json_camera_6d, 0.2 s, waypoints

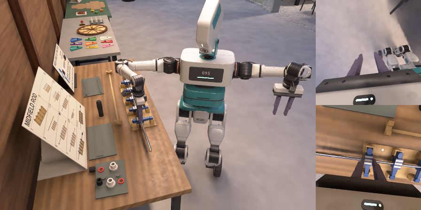R -109 76 1473, 1 81 59, -26 -56 78, 31. L 659 40 1302, 2 81 59, -98 -10 17, 44. Base. Camera 994, -2 -81 -59
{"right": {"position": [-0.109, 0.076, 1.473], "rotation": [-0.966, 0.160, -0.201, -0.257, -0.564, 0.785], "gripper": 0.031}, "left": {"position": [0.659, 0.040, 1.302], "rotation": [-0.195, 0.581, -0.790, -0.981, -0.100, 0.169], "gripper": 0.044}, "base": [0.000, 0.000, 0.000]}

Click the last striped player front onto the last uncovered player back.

{"right": {"position": [-0.109, 0.077, 1.474], "rotation": [-0.966, 0.160, -0.202, -0.257, -0.565, 0.784], "gripper": 0.044}, "left": {"position": [0.659, 0.040, 1.303], "rotation": [-0.195, 0.581, -0.790, -0.981, -0.100, 0.168], "gripper": 0.044}, "base": [0.000, 0.000, 0.000]}
